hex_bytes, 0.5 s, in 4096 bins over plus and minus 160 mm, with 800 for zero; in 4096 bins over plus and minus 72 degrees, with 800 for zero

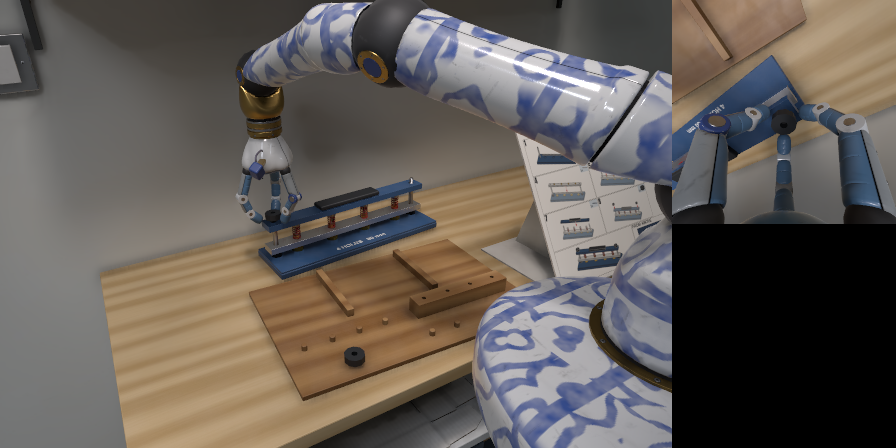R -131 379 820, 0 100 0, -84 0 55, 39, tips 0 -27 147, 24 14 146, -24 14 147. Base. Camera 488, -2 44 90, 100 4 0

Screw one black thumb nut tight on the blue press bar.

8108057FF8027FB1CDB9B800800800800800800800800800800800800
